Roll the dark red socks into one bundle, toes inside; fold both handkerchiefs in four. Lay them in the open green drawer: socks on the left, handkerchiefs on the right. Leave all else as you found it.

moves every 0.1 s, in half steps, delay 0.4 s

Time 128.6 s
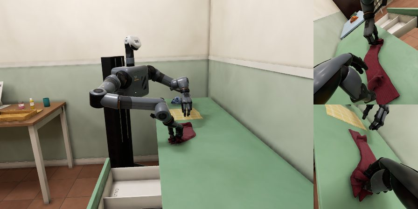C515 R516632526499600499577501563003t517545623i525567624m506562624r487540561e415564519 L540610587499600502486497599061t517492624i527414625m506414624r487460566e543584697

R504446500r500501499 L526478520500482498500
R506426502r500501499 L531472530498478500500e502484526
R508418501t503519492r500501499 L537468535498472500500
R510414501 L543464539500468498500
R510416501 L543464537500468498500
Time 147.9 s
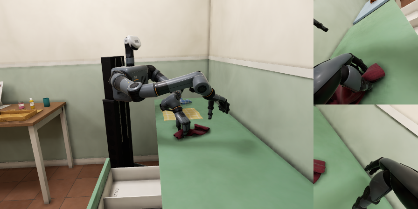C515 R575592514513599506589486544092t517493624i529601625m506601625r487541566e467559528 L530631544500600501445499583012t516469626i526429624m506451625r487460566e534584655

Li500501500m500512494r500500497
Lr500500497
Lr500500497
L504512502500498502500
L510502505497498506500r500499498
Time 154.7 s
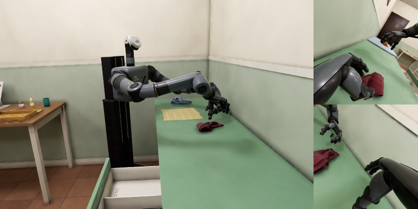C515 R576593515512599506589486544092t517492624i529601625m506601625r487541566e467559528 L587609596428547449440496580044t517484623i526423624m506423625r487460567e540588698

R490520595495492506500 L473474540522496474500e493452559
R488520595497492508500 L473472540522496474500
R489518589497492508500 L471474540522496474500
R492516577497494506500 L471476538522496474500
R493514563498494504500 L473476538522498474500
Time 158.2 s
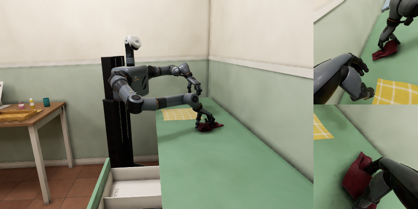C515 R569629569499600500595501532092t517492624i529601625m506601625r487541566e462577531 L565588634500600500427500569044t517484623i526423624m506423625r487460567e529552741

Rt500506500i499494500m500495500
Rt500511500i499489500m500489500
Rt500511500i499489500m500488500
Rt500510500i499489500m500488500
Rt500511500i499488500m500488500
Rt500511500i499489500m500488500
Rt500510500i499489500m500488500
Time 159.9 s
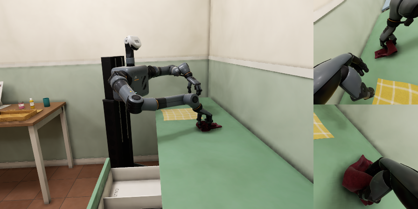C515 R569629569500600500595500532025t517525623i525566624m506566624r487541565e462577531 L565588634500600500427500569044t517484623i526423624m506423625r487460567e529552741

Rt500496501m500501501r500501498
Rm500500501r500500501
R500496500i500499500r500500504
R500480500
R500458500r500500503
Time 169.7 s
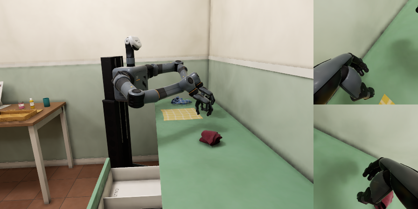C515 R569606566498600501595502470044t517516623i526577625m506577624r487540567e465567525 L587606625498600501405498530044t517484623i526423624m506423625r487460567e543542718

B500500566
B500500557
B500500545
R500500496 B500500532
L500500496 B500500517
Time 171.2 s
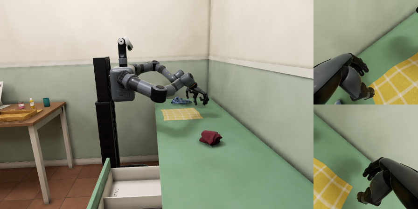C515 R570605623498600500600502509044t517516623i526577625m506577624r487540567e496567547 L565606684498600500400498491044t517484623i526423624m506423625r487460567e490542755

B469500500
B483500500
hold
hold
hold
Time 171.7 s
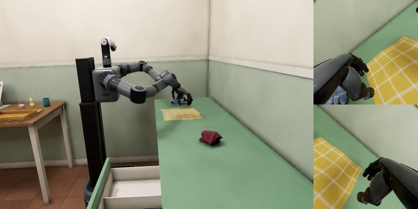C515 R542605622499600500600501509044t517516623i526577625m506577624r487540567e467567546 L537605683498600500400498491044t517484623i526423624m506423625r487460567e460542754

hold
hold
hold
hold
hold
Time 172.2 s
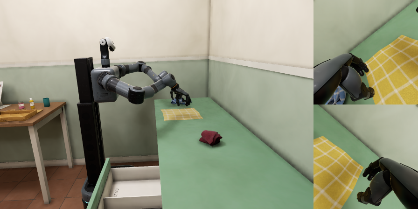C515 R541606622498600500600502509044t517516623i526577625m506577624r487540567e463567546 L535606683498600500400498491044t517484623i526423624m506423625r487460567e456542753

hold
hold
R502514504t500501500 L504514506t500499500
R509532509500502500500t500507500i500497500m500497500r500500499 L513530513500502500500t500493499i500503500m500503499r500500499
R515550513500504500500t500502500i500498500m500498500 L520546518t500498500i500502500m500502500r500499500
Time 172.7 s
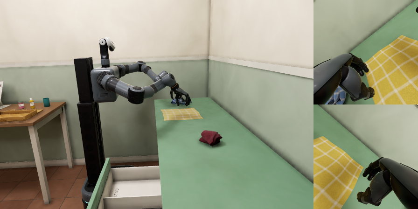C515 R540606622498600500600502509044t517516623i526577625m506577624r487540567e463567546 L535606683498600500400498491044t517484623i526423624m506423625r487460567e456542753

R515558517t500505500i500497500m500498500 L524554522500502500500t500495500i500502500m500503500
R513560515500504500500t500499500i500499500 L522556520500504500500t501489498i500505499m500506499r500500498
R511556511r500500501 L517552517t500501500i500501500m500500501r500501500
R506552505 L509552511i500499501m500498501
R502550504500500498500 L504548504r500500501e505520494
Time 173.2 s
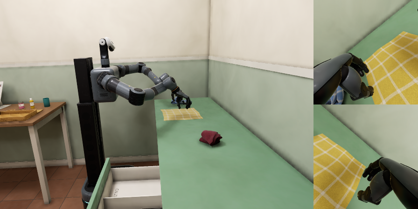C515 R542613624498600500600502507039t517520623i526575625m506575624r487540566e464570548 L538613686498600500400498492038t517480623i526425624m506425624r487460566e456545753

R500544502 L502540502500500498500m500499500e505516494
R500532500 L500532500
R500516498 L498518500
R500506500
L500500500
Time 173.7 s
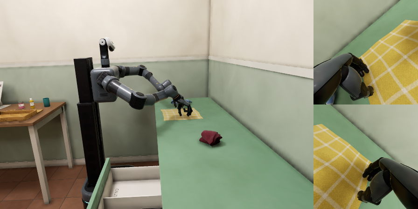C515 R544629626498600499600502506039t517520623i526574625m506575624r487540567e464577553 L542627689498600500400498494038t517480623i526425625m506426625r487460566e458552752

hold
hold
R500504500 L500506500
R500510500 L498512500
R500514500 L498516500
R500514500 L498518500m500499500
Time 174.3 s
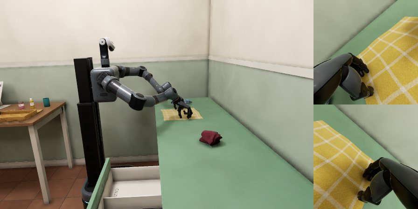C515 R544632626498600500600502506039t517519623i526574625m506575624r487540567e464579553 L542631689498600500400498494038t517480623i526425625m506426625r487460567e458554752

R500514500i500501500 Li500499500
Rm500500501
hold
Rt500499501
R500516500
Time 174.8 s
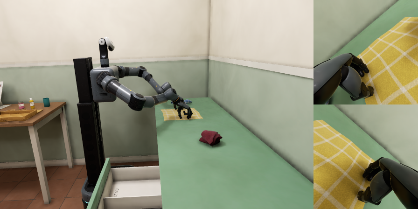C515 R544633626499600500600501506038t517520623i526574624m506575624r487540567e463580553 L542631689500600500400500494038t517481623i526426625m506426624r487460567e458555752

L498518500t500501501
R500518500t500502500i500498500m500498500 Lt500498500i500502500m500502500
R500520500t500505500i500496500m500495500 L498520500t500496500i500504500m500504500
Ri500496500 Lt500495500
Rt500505500i500496500m500496500 Li500505500m500504500
R502520498t501506499i500496500m500496500 Li500505500m500504500
Ri500496500m500496500 Lt501495500m500504500
Ri500496500m500496500 Lt501495500i500505500m500504500
R502520498t500504500i500496500m500496500 L500522502t501494500i500505500m500504500
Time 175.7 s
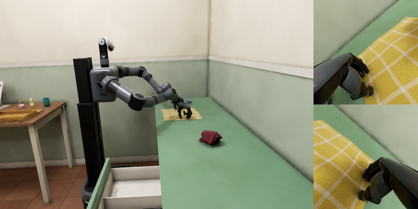C515 R544633626499600500600501506034t516521624i526571624m506570624r487540567e464580554 L541631689500600500400500494034t516479624i526427625m506429624r487460567e458555752

R502522498i500496500m500496500 Lt501494500i500505500m500504500
Rt500504500i500496500m500496500 L500520502t501493499i500505500m500504500
R502522498t500504500i500496500m500496500 Li500505500m500504500
Rt500505500i500496500m500496500 Lt500493499i500505500m500504500
Ri500496500m500496500 L500520502t500496500i500504500m500504500
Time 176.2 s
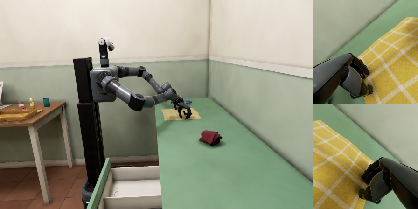C515 R544633626499600500600501506024t517525623i525567624m506565624r487540567e463580554 L541631689499600500400499494026t516477624i525433625m506435624r487460567e458555751

Rt501501500i500496500m500496501 L498522502t500497500i500499500m500504500
Ri500496500m500496501 Lt500497500m500504500
Ri500496500m500496500 Lt500496500m500504500
R502520498i500495500m500495500 Lm500504500
R502522498i500495500m500496500 Lt500496500m500504500
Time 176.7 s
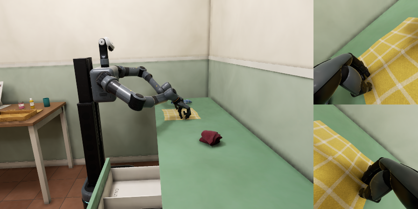C515 R544633627499600500600501506017t516526624i525561624m506558624r487540567e463580554 L542631689500600500400500494012t517469623i525439624m506441624r487460567e458555751

Ri500495500m500496500 Lt500495500m500504500
Ri500495500m500496500 Lt500495500m500505500
Ri500495499 Lt500494500m500505500
Rt501508499i500498499m500499499r500500499 Lt500493499
R502522498t501516497i500495498m500496498r500500497 L502522504t501492499
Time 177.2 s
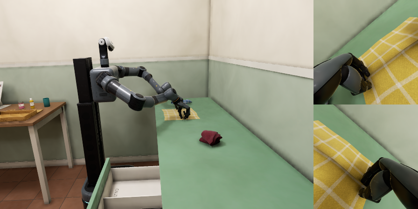C515 R544633626499600500600501506011t517526624i524554625m506551624r487540567e464580554 L541631689499600500400499494007t516467624i525438624m506447624r487460567e458555751

Rt502523494i499493497m500493496 Lt501491499m500501499
Rt502522493i499492497m500492496r500500497 Lt501491498i500502500m500503499
Rt503521493i499491496r500500497 L504522504t502483494i499506498m500508496r500500498
Rt503521493m500491496r500500497 Lt503476490i499510497m500512494r500500497
R504524498i499491496r500500497 L504520504t503475490i499509497m500512494r500500497
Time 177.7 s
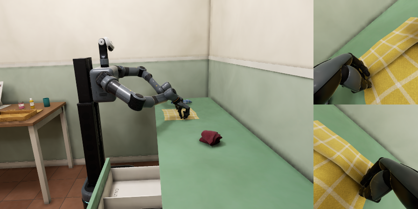C515 R544633626499600500600501506002t517529623i524548624m506547623r487540566e463580554 L541631689499600500400499494004t516465625i525437624m506451625r487460567e458555751

Rt503522493i499490496m500491495r500500497 Lr500500497
Lr500500497
Rt503523493r500501497 Lr500500497
Rt503524492i499490495 Lr500500497
Lr500500497
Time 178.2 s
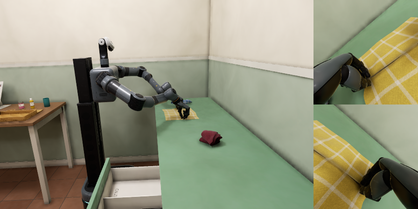C515 R544633627499600500600501506000t516531623i524548624m506546624r487540561e463580554 L541631689499600500400499494000t517461624i524444623m506452625r487460564e458555751

Rr500501499 Lr500499497
R503512494 L504510500
R505490490r500502499 L506488498r500499499
R507460487 L507460491r500499499
R505430486 L507432485r500499499
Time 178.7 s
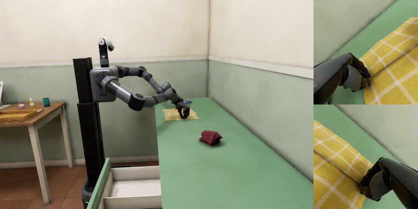C515 R544633627499600500600501506000t516531623i523547624m506546624r487541557e464580554 L541631689499600500400499494000t517461624i524444623m506452625r487460559e458555751

R501416482 L505416484r500499499
R503412484 L507412481e506456496
R508412479 L512414477e509458489
R512418469 L517420468e516466479
R515428457500502498500e496462476 L522430452500502498500e526474470
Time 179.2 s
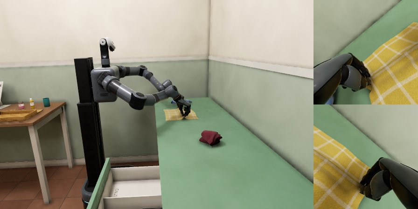C515 R545625624498600500600502506000t516532623i524548624m506546624r486543556e464577552 L543623687498600500400498494000t518459624i524444623m506452625r487458557e459551751

R521442436499504492500 L531440433499506492500
R526462420499506488500 L538460419499506488500
R529484413499508488500 L543482408501506486500
R531494409499508486500 L545496406501508484500e540510428
R531498407499508486500 L545502406499508484500e536512425
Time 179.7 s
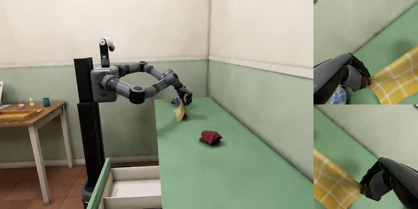C515 R548602617499600500600501505000t516532623i524548624m506546624r486543556e464566547 L547600679499600500400499495000t518459624i524444623m506452625r486457556e462542747

R531498407501508486500 L545498406497508484500e532514421
R531500407501508486500 L543500406499508486500
R531500407499508484500e470492476 L544500404499508484500
R531500407499508484500e474490480 L546502404499508484500
R531498409499508486500 L545502408499508484500
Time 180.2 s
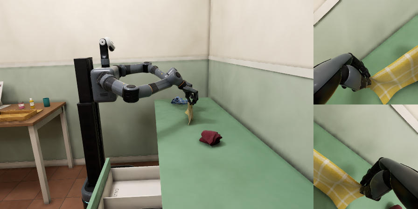C515 R556597593511599498599489498000t516532623i524547624m506546624r486543556e455563537 L559595654511599500401511501000t518459624i524444623m506452625r486457556e473543728

R529498411499508486500 L541500410499508484500
R526498422499508488500 L538500419499508486500
R521500434499506490500 L533502433499506488500
R516500451499504492500 L526502450497504490500
R511500465500504494500 L517500466497502492500
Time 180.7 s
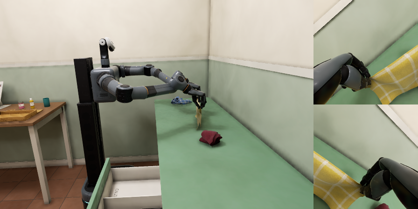C515 R566596567524597497597476491000t516532623i524547624m506546624r486543556e448561531 L571594628524597498403524509000t518459624i524444623m506452625r486457556e478548703

R506498479500502496500 L510500481500502494500
L505500492
hold
hold
hold
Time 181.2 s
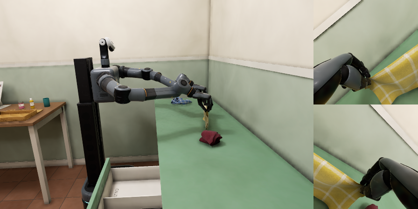C515 R571596550532595495594467486000t516532623i523547624m506546624r486543556e446562530 L580594611532595495406532513000t518459624i524444623m506452625r486457556e475553680

hold
hold
hold
hold
hold
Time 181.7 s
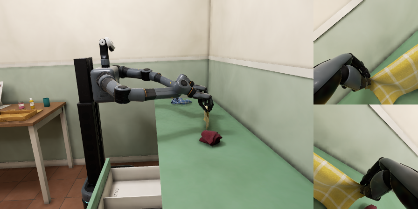C515 R572596549533594495593467486000t516532623i523547624m506546624r486543556e446562530 L580594610533594495407534513000t518459624i524444623m506452625r486457556e474553678

hold
hold
hold
hold
R498502500 L498502500
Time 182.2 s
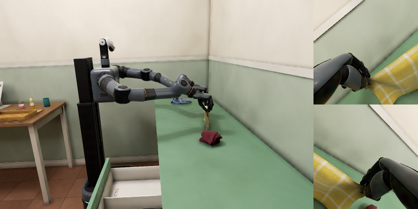C515 R572596549533594495593467486000t516532623i523547624m506546624r486543556e446562530 L580594610533594495407534513000t518459624i524444623m506452625r486457556e474553678

R488514503500500496500 L488514503500500498500
R474526506499500492500 L474528504500500494500e512502547
R462540507499500490500 L462540505497500492500e511508559
R454548508499500490500 L452548506497500490500e509518557
R451552510499500490500 L446550506497500490500e506522552
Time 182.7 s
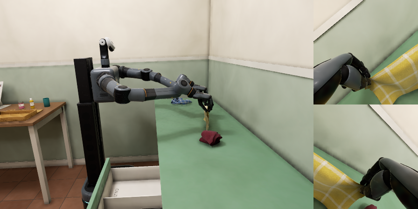C515 R571596549533594495593467486000t516532623i523547624m506546624r486543556e446562530 L580594610533594495407534513000t518459624i524444623m506452625r486457556e474553678

R447552510499500492500 L444552507498500494500
R443550509 L443548509500500498500
R439548509e455506488 L439546509
R439544509e453502488 L437542509
R437544509498500500500e453506490 L435542509
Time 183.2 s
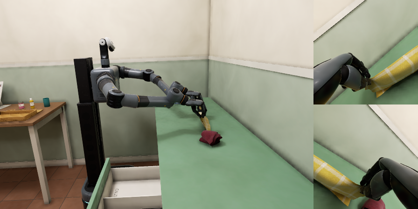C515 R561607551541591494590459487000t516532623i523547624m506546624r486543556e435568526 L570605611541591494410541513000t518459623i524444623m506452625r486457556e477557692

R439542509e455506492 L439540509
R441536509 L441536511
R445530509 L443530509e496512520
R447524508 L447522508e497506516
R447520508 L446518506500500500500e495512516
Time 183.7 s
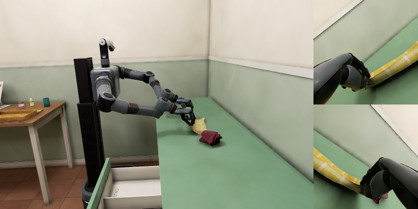C515 R544620554542590494589457487000t516532623i523547624m506546624r486543556e422571523 L553618614542591494410542513000t518459623i524444623m506452625r486457556e477563702

R448518508 L448516508e495512516
R456514506 L456514508e497506512
R466510505i499490496m500492495 L466510505m500511494
R482506503t502516495i500497498m500499497r500499503 L482506501t500488495i500501500m500504496r500501502
Rt501504498i501512502m500512500r500499505 L494502500t499503499i501494501m500491499r500501505
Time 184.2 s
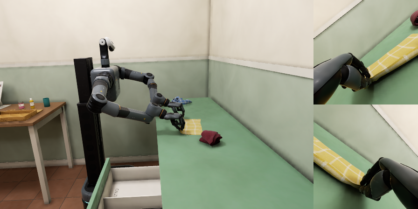C515 R528628556542590494589457487000t516532623i523547624m506546624r486543556e410571521 L537626616542591494410542513000t518459623i524444623m506452625r486457556e476567708

Rt501495500i502518501m500519501r500497507 Lt499514500i501490502m500486499r500504507
Rt501493501i501516500m500519502r500499506 Lt498517501i501490501m500483500r500502507
Rt500492501i501513498m500512501r500499505 Lr500500506
Rm500504500r500500504 Lt499505500i500498500
Ri500504500r500499502 Lt500501500m500499500
